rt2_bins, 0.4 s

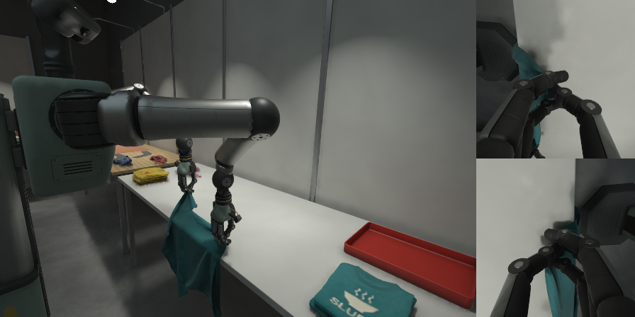R 458 -184 55, 2 0 -100, -100 0 -2, 0, tips 0 2 141, 23 -6 142, 0 16 150, -23 -6 142. L 514 158 139, 7 0 -100, 100 -1 7, 0, tips 0 -2 142, 23 8 141, 0 -16 149, -23 7 141. Base. Camera -25 -783 533, 66 72 -22, 74 -67 1

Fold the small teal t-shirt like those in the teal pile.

0 130 128 127 128 126 128 255 128 128 128 128 128 128 128 128 128 128 128 128 135 128 123 129 126 128 255 128 128 128 128 128 128 128 128 128 128 128 128 128 128 128
